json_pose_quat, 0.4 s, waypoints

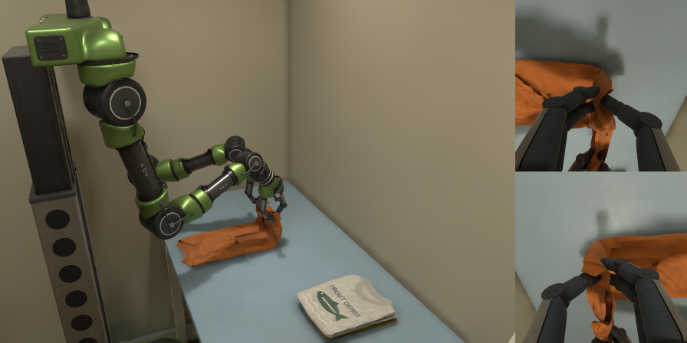R 556 -67 916, 5 0 -100, -100 -1 -5, 0, tips 0 -6 141, 12 7 143, -12 7 143. L 556 72 918, 6 0 -100, 100 1 6, 0, tips 0 7 141, 12 -9 144, -12 -9 144. Base. Camera 45 -1369 1693, 31 87 -39, 94 -34 -3
{"right": {"position": [0.556, -0.067, 0.916], "rotation": [0.016, -0.711, 0.703, -0.019], "gripper": 0.000, "thumb": [0.000, -0.006, 0.141], "index": [0.012, 0.007, 0.143], "middle": [-0.012, 0.007, 0.143]}, "left": {"position": [0.556, 0.072, 0.918], "rotation": [0.021, 0.703, 0.710, 0.018], "gripper": 0.000, "thumb": [0.000, 0.007, 0.141], "index": [0.012, -0.009, 0.144], "middle": [-0.012, -0.009, 0.144]}, "base": [0.000, 0.000, 0.000]}

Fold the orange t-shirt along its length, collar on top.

{"right": {"position": [0.518, -0.067, 0.951], "rotation": [0.043, -0.708, 0.704, -0.045], "thumb": [0.000, 0.011, 0.132], "index": [0.012, -0.006, 0.137], "middle": [-0.012, -0.007, 0.137]}, "left": {"position": [0.516, 0.071, 0.954], "rotation": [0.047, 0.703, 0.708, 0.048], "thumb": [0.000, -0.010, 0.132], "index": [0.012, 0.006, 0.137], "middle": [-0.012, 0.006, 0.137]}}
